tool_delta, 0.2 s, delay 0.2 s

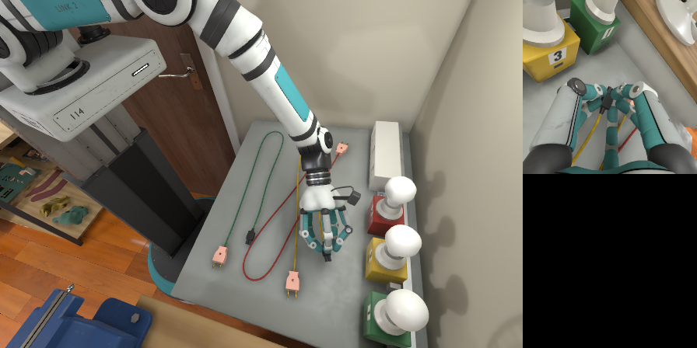R 73 565 209, 2 60 -80, -96 25 16, 24, tips 0 -21 145, 15 -5 143, 10 14 143, -9 20 145, -18 -10 145. Camera 633, -12 78 62, 99 15 0

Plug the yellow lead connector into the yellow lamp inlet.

R495492501528491478496t500500500i500500500m501500500r499494498l503506498
